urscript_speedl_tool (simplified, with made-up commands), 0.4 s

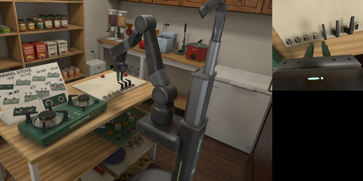R -87 611 1523, 0 100 0, 73 0 69, 24. Base. Camera 732, 3 42 91, 100 -7 0

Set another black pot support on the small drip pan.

speedl(in_tool([0.005, 0.069, 0.050, 0.01, -0.01, -0.32]), a=5)
rq_move(198)
set_base([0.000, 0.000, 0.000])
